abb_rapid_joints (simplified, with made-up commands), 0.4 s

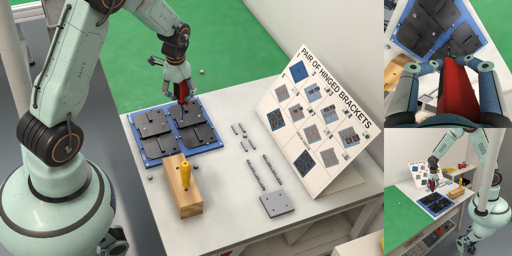R joints -29 24 115 -6 35 20, 390 218 964, 3 1 -100, 97 24 4, 34, tips 0 -18 144, 24 12 145, -28 12 146. Torso joints 310. Base. Camera 72 -754 1927, 24 63 -74, 93 -36 -1
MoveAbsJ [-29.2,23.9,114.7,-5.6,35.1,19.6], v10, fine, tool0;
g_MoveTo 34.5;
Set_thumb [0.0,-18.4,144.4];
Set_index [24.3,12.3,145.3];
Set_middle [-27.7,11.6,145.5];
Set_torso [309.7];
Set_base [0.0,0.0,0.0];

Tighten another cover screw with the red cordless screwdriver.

MoveAbsJ [-29.5,23.9,114.3,-6.0,35.7,31.8], v10, fine, tool0;
g_MoveTo 19.5;
Set_thumb [0.0,-16.3,143.4];
Set_index [-12.7,5.1,124.4];
Set_middle [13.2,3.7,122.4];
Set_base [0.0,-0.1,0.0];
